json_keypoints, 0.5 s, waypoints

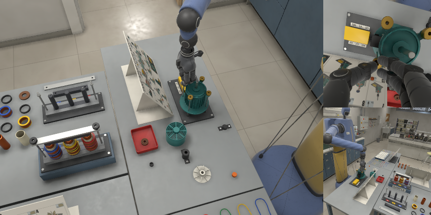R 676 -392 202, 0 0 -100, -17 99 0, 0, tips 0 -11 176, 15 10 178, -15 10 178. Base. Camera 1033 484 1357, -15 -54 -83, -96 27 0
{"arm": {"points": [676.2, -392.6, 322.0, 677.8, -402.0, 201.9, 674.5, -382.3, 202.0], "thumb": [0.0, -10.7, 176.0], "index": [15.2, 9.9, 177.8], "middle": [-15.2, 10.3, 177.9]}, "base": [0.0, 0.0, 0.000]}

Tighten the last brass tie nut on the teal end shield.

{"arm": {"points": [676.4, -393.3, 320.4, 668.7, -400.2, 200.4, 683.3, -386.5, 200.4], "thumb": [0.0, -0.9, 171.3], "index": [15.2, 1.8, 174.2], "middle": [-15.2, 1.8, 174.4]}}
